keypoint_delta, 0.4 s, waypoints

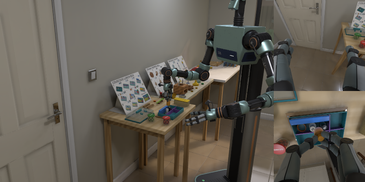R 247 679 1925, 9 99 9, 57 -12 81, 6, tips 0 -11 145, 12 12 147, -12 10 146. L 299 579 1320, -89 32 32, 35 4 93, 126, tips 0 75 145, 12 -74 147, -12 -74 147. Base. Camera 1661, 0 30 95, 100 1 0

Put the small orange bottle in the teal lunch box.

R471515447494500501486503493t500508497i500492497m500494498 L499501499 B499500500
